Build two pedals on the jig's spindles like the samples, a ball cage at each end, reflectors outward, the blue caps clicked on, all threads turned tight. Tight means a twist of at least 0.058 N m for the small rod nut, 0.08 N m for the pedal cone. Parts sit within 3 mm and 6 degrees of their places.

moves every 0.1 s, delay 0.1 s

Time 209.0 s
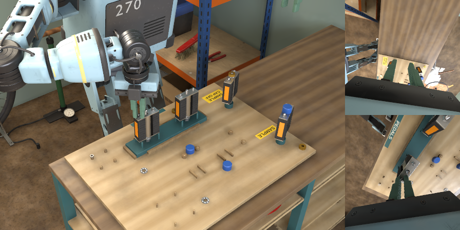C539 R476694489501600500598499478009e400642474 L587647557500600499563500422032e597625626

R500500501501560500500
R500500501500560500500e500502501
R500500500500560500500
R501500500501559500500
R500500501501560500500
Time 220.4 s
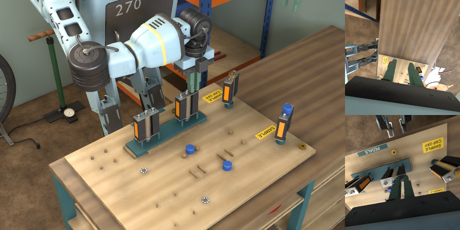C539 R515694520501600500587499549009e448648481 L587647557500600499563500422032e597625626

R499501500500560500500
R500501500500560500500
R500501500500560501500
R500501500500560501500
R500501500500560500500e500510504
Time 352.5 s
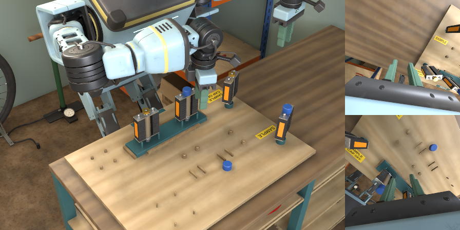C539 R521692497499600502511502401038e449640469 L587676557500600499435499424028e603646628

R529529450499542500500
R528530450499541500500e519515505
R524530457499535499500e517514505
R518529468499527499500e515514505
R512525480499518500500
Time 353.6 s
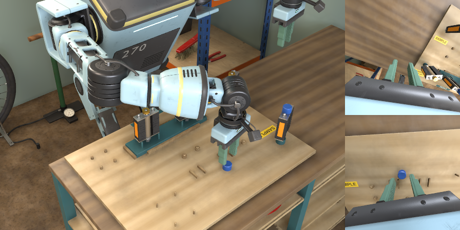C539 R537714468500600501434501425038e460653471 L587676557500600499435499424028e603646628

R501506501
R501512501
R501516501
R501515500
R500512500
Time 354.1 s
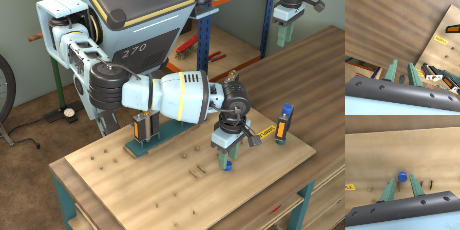C539 R538719469500600501434501425038e461655472 L587676557500600499435499424028e603646628

R500508500
hold
hold
R500500500499500499462
hold
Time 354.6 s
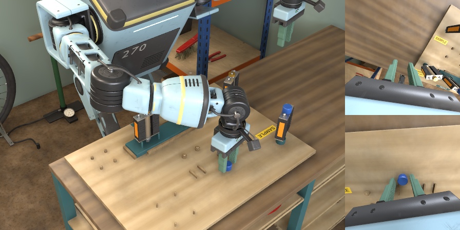C539 R538722469500600501434501425038e461657472 L587676557500600499435499424028e603646628

R500499500500500500500
R500499500
hold
hold
R496492501500499500500
R490482504500498500500
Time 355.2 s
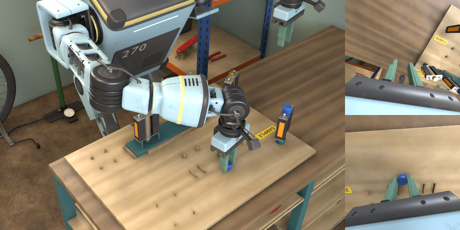C539 R538721469501600500434501425025e461657471 L587676557500600499435499424028e603646628

R477472510500494500500e475481490
R463467517500489500500e465477487
R453464521500487501500e456477487
R448464523501486501500e453479489 Le500500500
R447464523501485501500
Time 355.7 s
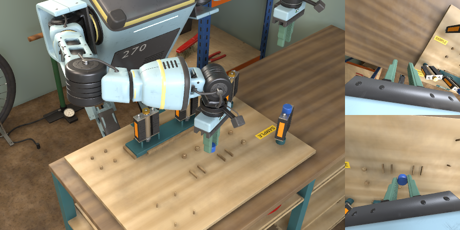C539 R523707475501600500445500417025e446648466 L587676557500600499435499424028e603646628

R447465524501485501500
R449465523501486501500
R450468522501486501500
R455474520500487501500e464489503
R464482516500490501500e472491504
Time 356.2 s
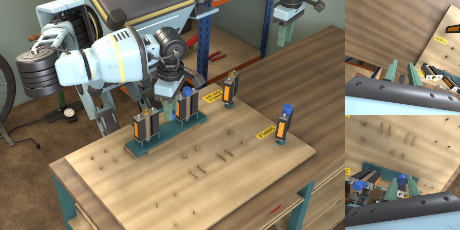C539 R496688487501600500469501405025e422640464 L587676557500600499435499424028e603646628

R476492511501493501500e479497502
R486501506501496501500
R494504502
hold
hold
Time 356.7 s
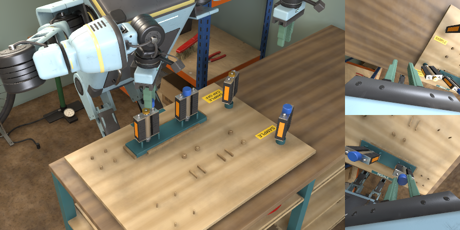C539 R484685492500600500480500402025e412639465 L587676557500600499435499424028e603646628

hold
R497502501
R494503502
R493504502
R494504501
R496506501
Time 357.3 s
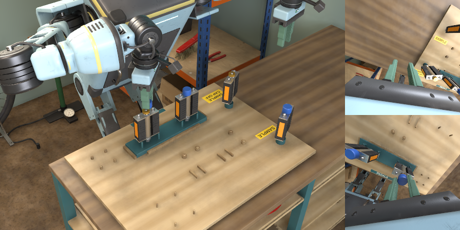C539 R482686493500600500480500402025e410639465 L587676557500600499435499424028e603646628

R499508500
R500508500
R500507500
R500506500
R500507500
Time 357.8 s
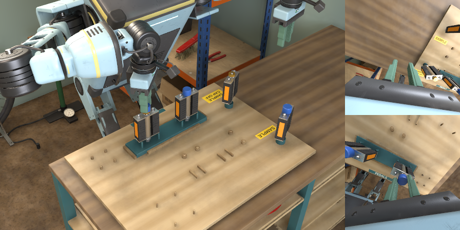C539 R481690493500600500480500402025e409641465 L587676557500600499435499424028e603646628

R500507500
R500506500
R500504500
hold
hold
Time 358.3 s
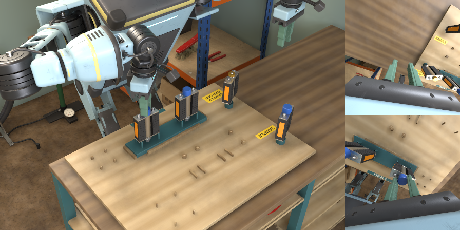C539 R481692493500600500480500402025e409643464 L587676557500600499435499424028e603646628

R500504500
R500506500
R500508501
R500510500
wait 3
R499505500
R499502500
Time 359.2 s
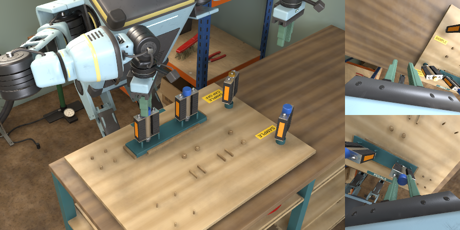C539 R481693493500600500480500402025e409643464 L587676557500600499435499424028e603646628

R500500500
R500498501
hold
hold
hold
R500499500500500500510
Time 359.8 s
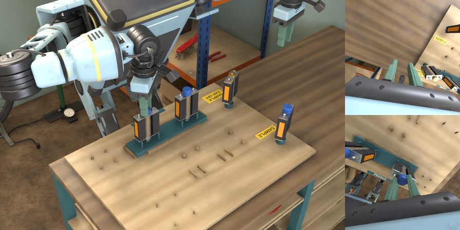C539 R481692493500600500480500402025e410643464 L587676557500600499435499424028e603646628

hold
hold
hold
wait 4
R500496500
R500489500
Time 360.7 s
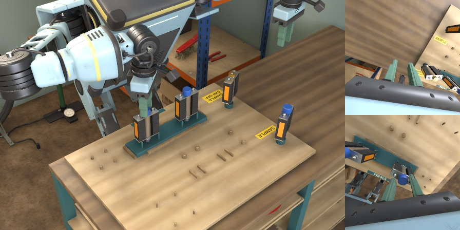C539 R481692493500600500480500402035e409643464 L587676557500600499435499424028e603646628

R500478500e499487503
R500466500e500481505
R500460500
R500464500
R500473499
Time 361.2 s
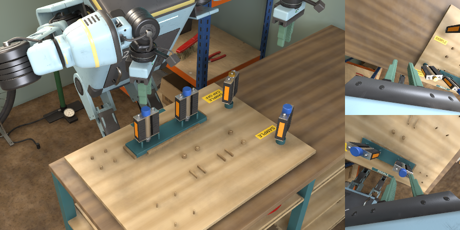C539 R481679493500600500480500402035e410636466 L587676557500600499435499424028e603646628

R500482500
R500490500
hold
hold
hold
